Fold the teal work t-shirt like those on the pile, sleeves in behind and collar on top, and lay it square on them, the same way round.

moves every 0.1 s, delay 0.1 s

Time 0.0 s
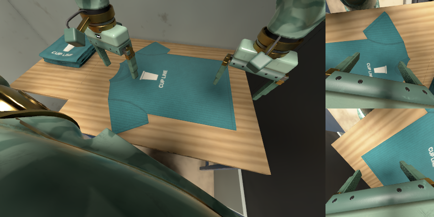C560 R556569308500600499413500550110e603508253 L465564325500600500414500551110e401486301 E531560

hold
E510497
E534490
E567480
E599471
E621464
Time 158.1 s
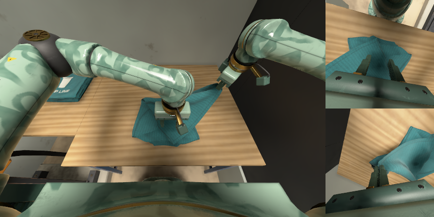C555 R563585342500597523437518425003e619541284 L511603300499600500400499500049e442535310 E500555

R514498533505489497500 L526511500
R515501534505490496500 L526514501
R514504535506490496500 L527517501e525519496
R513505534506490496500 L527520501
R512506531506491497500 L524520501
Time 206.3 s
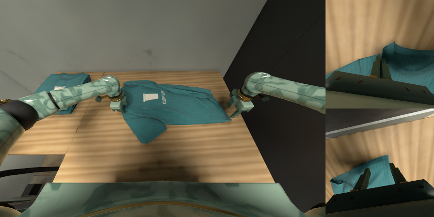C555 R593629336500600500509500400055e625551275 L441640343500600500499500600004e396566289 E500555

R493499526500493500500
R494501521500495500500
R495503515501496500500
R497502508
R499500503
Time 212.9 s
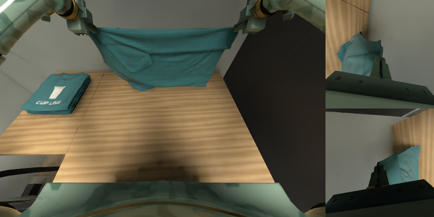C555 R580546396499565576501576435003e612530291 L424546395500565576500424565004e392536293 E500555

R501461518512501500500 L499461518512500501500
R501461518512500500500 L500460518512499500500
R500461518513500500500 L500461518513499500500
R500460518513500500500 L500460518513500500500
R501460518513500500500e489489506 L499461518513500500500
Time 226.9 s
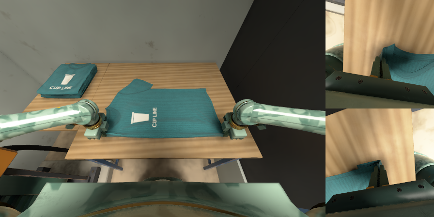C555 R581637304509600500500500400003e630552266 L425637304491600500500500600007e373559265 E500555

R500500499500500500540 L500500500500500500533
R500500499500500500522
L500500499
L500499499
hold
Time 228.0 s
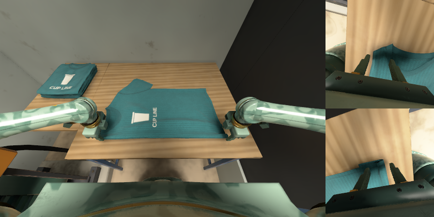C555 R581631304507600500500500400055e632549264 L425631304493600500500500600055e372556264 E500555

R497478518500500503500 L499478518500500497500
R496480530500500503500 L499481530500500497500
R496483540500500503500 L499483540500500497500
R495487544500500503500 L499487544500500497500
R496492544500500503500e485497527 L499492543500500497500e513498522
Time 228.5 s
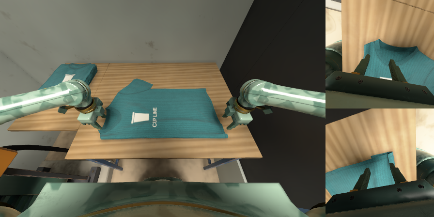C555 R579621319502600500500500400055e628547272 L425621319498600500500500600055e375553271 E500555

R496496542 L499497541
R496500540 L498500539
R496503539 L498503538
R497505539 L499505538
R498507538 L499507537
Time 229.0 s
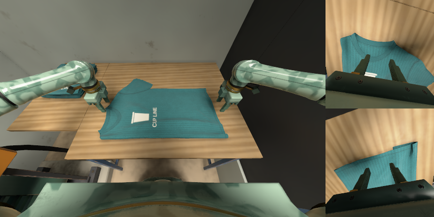C555 R576620342500600499500499400055e617547287 L424620341500600499500501600055e384554284 E500555

R499509537 L499509534
R500512533 L499512530
R501516526 L500516525
R501517520 L500517519
R501515514 L499515513
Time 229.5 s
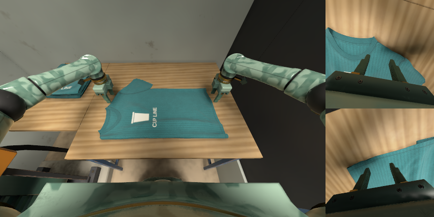C555 R576627360500600499500499400055e603553296 L424627358500600499500501600055e397559293 E500555

R501510507 L500510507
R500504502 L500504502
R500501500
hold
hold
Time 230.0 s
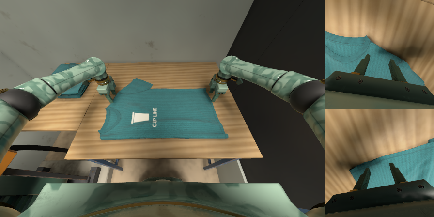C555 R576630363500600500500500400055e600555298 L424630361500600500500500600055e399560294 E500555

hold
R500503500 L500503500
R500507500 L501507501
R499512500 L502512502
R499516501 L502516502
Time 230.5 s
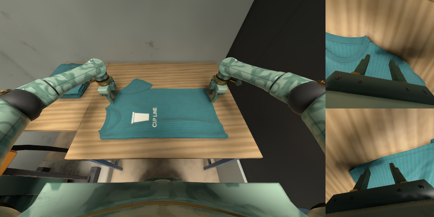C555 R575634363500600500500500400055e599557298 L424633362500600500500500600055e401562295 E500555

R500517501 L501517501
R500516500 L500516500
R500513499 L499512499
R500509499 L500508499
R500504500
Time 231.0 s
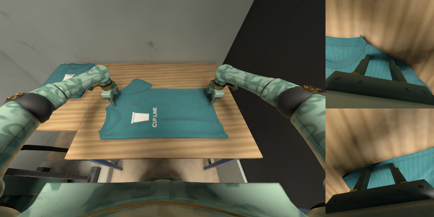C555 R575641363500600500500500400055e596561298 L424641362500600500499500600055e404565295 E500555

hold
hold
hold
R500500500500500500490 L500501500500500500490
R500500500500500500490 L500501500500500500490
R500500500500500500490 L500501500500500500490
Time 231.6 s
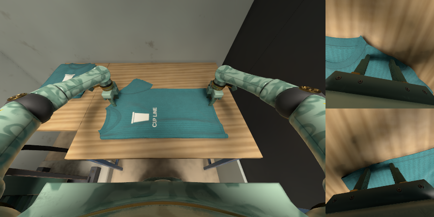C555 R575642364500600500500500400045e595561298 L424641362500600500500500600045e405566295 E500555

R500500500500500500490 L500501499500500500490
R500500500500500500490 L500501499500500500490
R500500499500500500490 L500501499500500500490
R500500499500500500490 L499501499500500500490
R500500500500500500490 L499501500500500500490
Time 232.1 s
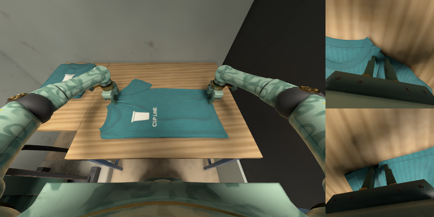C555 R575642363500600500500500400025e595561298 L424641362500600500500500600021e404566295 E500555

R500500500500500500490 L499501500500500500490
R500500500500500500492 L500501499500500500492
R500500500500500500492 L500501499500500500495
R500500500500500500495
hold
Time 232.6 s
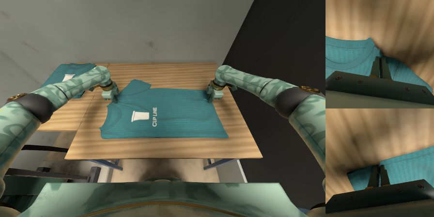C555 R575642364500600500500500400006e595561299 L424641362500600500500500600005e404566295 E500555

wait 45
R500501500
hold
hold
R500496499 L499496499
R501489499 L498490499
R502481498e510487498 L498482499
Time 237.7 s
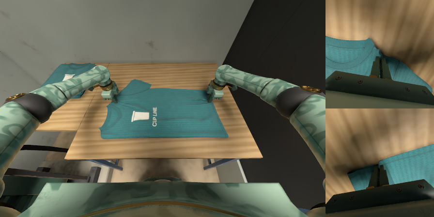C555 R575641363500600500500500400003e596561298 L424640362500600500500500600004e404566295 E500555

R502475496e513483497 L498475498
R502470494 L498470497
R502467493 L499468495
R501465492500499500500 L499467494500500501500
R500466490501499499500 L499467492500500502500e487481497
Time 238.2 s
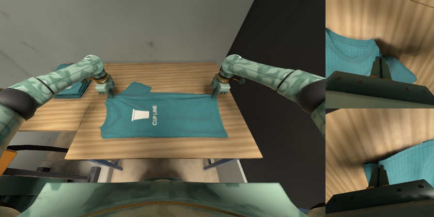C555 R577624360500600501500501400003e605551295 L423624360500600501500499600004e396558293 E500555

R500466488501500498500 L500466489501500502500
R500466486500500497500 L500466487501500502500
R500467484500500497500 L499467484501500503500
R499468482501500497500 L500468482501500503500
R500470481501500497500 L500470481500500503500
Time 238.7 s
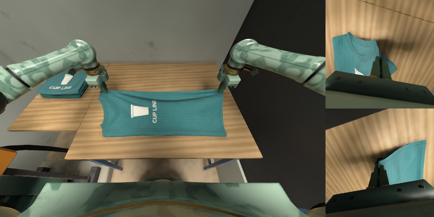C555 R577606353505600503501503400003e613541290 L423606352495600504500496600004e388548289 E500555

R500472480500500497500 L500472480500500503500
R499473478500500496500 L500473477500500504500
R499473475500500496500 L500473475500500504500
R500475472500500495500e510481488 L500474473500500504500
R500477471500500495500 L500477471500500505500
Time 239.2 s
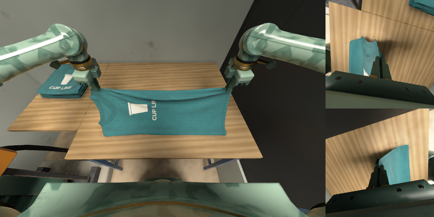C555 R577591340513599505501505400003e619532284 L423591340488599506500495600004e381539283 E500555

R500481470500500495500 L500482470500500505500
R500485469500500496500 L500486469499500505500
R499489467499500496500 L500488467499500504500
R499491467499500496500 L500490467499500504500
R500493469499500496500 L500493469499500503500
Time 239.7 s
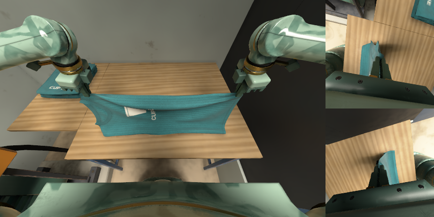C555 R576584325520598506502506400003e623527279 L423584325480598506501494600004e377534278 E500555

R500495472499500497500 L500495472499500503500
R500497478499501498500 L500497478
R500498485 L500499485499499502500
R500499492500500499500 L499499492
L500500497
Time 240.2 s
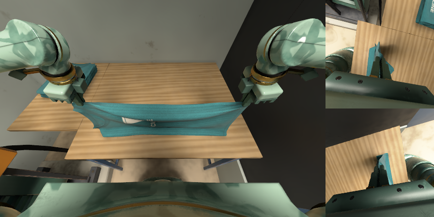C555 R577582313524597506501505400003e627525274 L423582313476597506501494600004e374531273 E500555

L500500499
hold
hold
hold
hold
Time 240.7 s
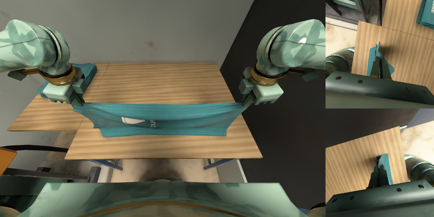C555 R577582313524597506501505400003e627525274 L423582313476597505501495600004e374531273 E500555

hold
hold
hold
hold
hold
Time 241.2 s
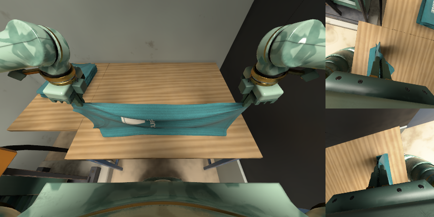C555 R577582313524597506502505400003e626525274 L423582313476597505501495600004e374531273 E500555

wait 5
R500501504 L500501504
R500504510500500501500 L500504509500500499500
R500507516500500502500 L500507515500500498500
R500509520500500503500 L500509520501501497500
R500512523501500503500 L500512524501501497500
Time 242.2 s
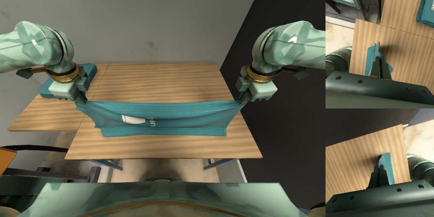C555 R577585320521598505501505400003e625527276 L423585319479598505501495600004e375533275 E500555

R500515525501500503500 L499515525500500497500
R501517526501500503500 L500517525500500497500
R501518525501500504500 L500519525501500497500
R500520523501499504500 L500520524501500497500
R500521523501500503500 L500521523501500497500
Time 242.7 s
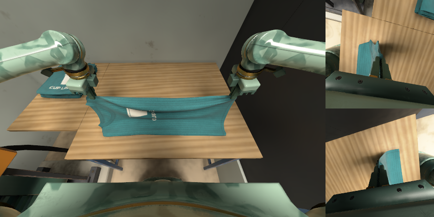C555 R576595333515599505501505400003e622534282 L423595333484599504501496600004e379540280 E500555

R501522523501500503500 L499523523501500497500
R500523523501500503500 L499523523501500496500
R500523522501500503500 L500523522501500496500
R500522522501500503500 L500523522501500497500
R500522522502500503500 L500523522501500497500
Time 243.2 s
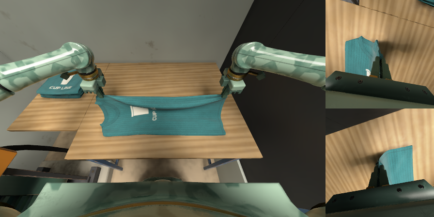C555 R576607344510599504501504400003e618540286 L423607344490599504500496600004e383547284 E500555

R501523522502500503500 L500522521502500497500
R501523522501500503500 L500522521502500497500
R500523521501500503500 L500523521501500497500
R500523521501500503500 L500524521501500497500
R501523521501500503500 L500524521501501497500
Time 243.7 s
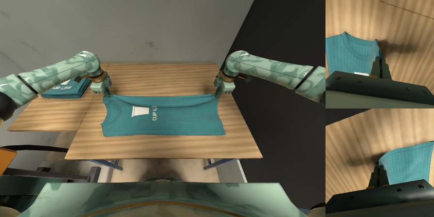C555 R577620356504600505500505400003e611548292 L423620356496600505500495600004e390554289 E500555

R500523520501500503500 L500524520
R500523520501500502500 L501523520501500498500
R500522518501500501500 L501521518
R500519516 L500518516
R500514512 L500514511
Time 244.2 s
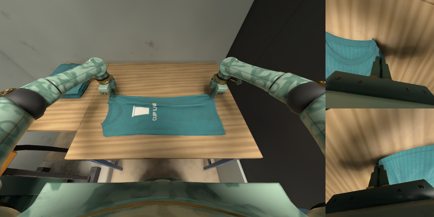C555 R577634368500600504500504400003e597558299 L423634367500600505500495600004e405562296 E500555

R500509508 L500509507
R500504504501500500500 L500504504
hold
hold
hold
hold
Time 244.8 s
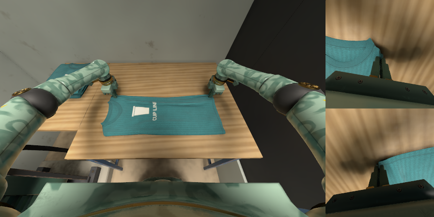C555 R576637370500600505500505400003e593559300 L423636370500600505500495600004e408564298 E500555

hold
R500499499500500500540 L500499500500500500540
R500499499500500500540 L500499500500500500540
R500499500500500500540 L501499500500500500540
L500499499500500500518
L500499499
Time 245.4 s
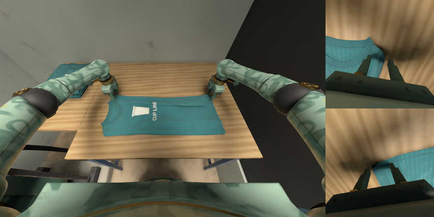C555 R576637370500600505500505400055e593559300 L423636370500600505500495600055e408563298 E500555

hold
hold
L500500500
R500496501 L500496501
R500490504501500500500 L500490504501500500500
R499484505501499500500 L500484505501498500500
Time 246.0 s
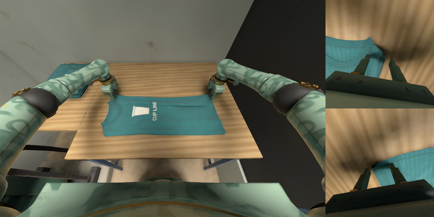C555 R576635371500600505500505400055e593559300 L423635370500600505500495600055e408563298 E500555

R498480504501496500500e503487502 L501480504501496500500
R495477500501492500500 L504477498501492499500
R489475495500487499500 L507475491500488499500
R484476491499484499500 L512477484499485499500e483487495
R480478490498484499500 L516479479498484499500
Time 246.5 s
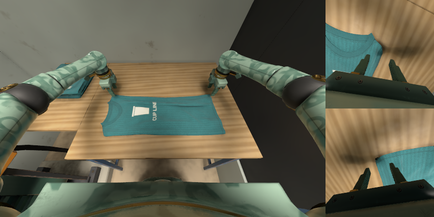C555 R573624371500600507515507401055e597552300 L426624369500600507485493599055e402557297 E500555

R479483489498484499500 L518483476498483499500
R479488489498484499500 L519487476498483499500
R480492490498484500500 L519493477498484499500
R481496491498484500500 L517497479498484499500
R483499492498484500500 L515499481498484499500
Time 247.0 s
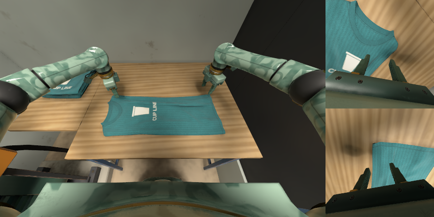C555 R562617365500600503545503411055e597550301 L436617357499600504455496589055e396553294 E500555

R484500493498484501500 L515500482499484499500
R485500493498484501500 L515500481499484500500
R486499493498484500500 L514500481499484500500
R486499493498484500500 L514499482499484499500
R485500493498484501500 L514499482499484499500
